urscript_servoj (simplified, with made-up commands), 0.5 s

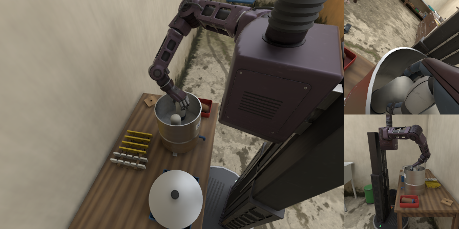R joints 92 26 -133 99 122 -68 -132, 344 -125 226, 0 0 -100, -100 -9 0, 41, tips 14 14 105, 18 67 105, 4 68 106, -10 61 102, -23 62 91. Torso joints 837. Base. Camera 70 342 810, 37 -52 -77, -87 -49 -8
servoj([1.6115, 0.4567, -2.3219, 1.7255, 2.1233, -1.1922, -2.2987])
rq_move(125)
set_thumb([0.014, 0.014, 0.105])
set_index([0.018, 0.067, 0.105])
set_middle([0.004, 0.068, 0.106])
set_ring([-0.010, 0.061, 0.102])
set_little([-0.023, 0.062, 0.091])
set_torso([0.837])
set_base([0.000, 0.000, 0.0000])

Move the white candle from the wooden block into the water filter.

servoj([1.5052, 0.8670, -2.1797, 1.8963, 2.0911, -0.7310, -1.4917])
rq_move(172)
set_thumb([0.015, 0.038, 0.099])
set_index([0.017, 0.054, 0.103])
set_middle([0.004, 0.057, 0.104])
set_base([0.000, 0.000, 0.0001])
